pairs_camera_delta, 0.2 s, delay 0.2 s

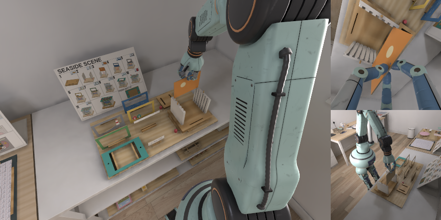R 108 -154 746, -4 45 89, -48 -79 38, 9, tips 0 -3 145, 14 10 147, -14 10 147. Base. Head -30 52. Camera 756, 0 -61 -79

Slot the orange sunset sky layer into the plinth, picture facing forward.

position x=-1 y=+8 z=+9 rotation rx=-0.4 ry=-0.4 rz=+0.3 grip=-9 thumb thumb_x=+0 thumb_y=+15 thumb_z=-10 index index_x=-5 index_y=-14 index_z=-5 middle middle_x=+6 middle_y=-14 middle_z=-5 | base forward=+0 left=+0 turn_left=+0.0 | head pan=+0.1 tilt=+0.0
